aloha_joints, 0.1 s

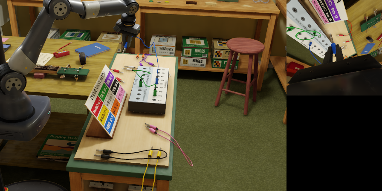R joints -35 43 48 17 84 -42, 495 391 301, -10 28 -95, -96 21 17, 13. Torso joints 529. Base. Camera 772 -1329 998, -9 86 -49, 99 12 2
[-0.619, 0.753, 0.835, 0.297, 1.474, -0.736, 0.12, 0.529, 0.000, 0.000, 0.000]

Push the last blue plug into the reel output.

[-0.484, 0.756, 0.965, 0.512, 1.330, -1.087, 0.00, 0.529, 0.000, 0.000, 0.000]
